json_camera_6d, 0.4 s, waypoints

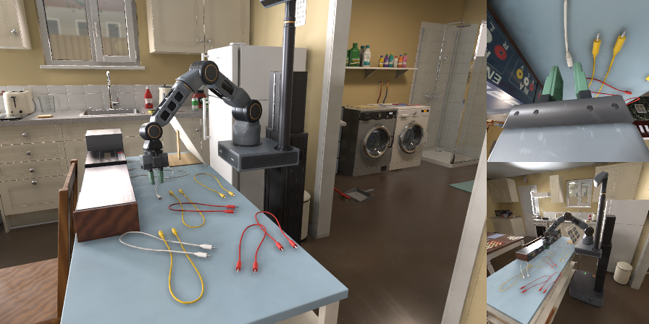R -335 71 1181, 7 99 14, 86 -13 50, 22. Base. Camera 472, 1 -96 -28
{"arm": {"position": [-0.335, 0.071, 1.181], "rotation": [-0.507, -0.086, 0.857, 0.859, -0.129, 0.495], "gripper": 0.022}, "base": [0.000, 0.000, 0.000]}

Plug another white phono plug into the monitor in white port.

{"arm": {"position": [-0.336, 0.124, 1.200], "rotation": [-0.508, -0.087, 0.857, 0.859, -0.133, 0.495], "gripper": 0.022}, "base": [0.000, 0.000, 0.000]}
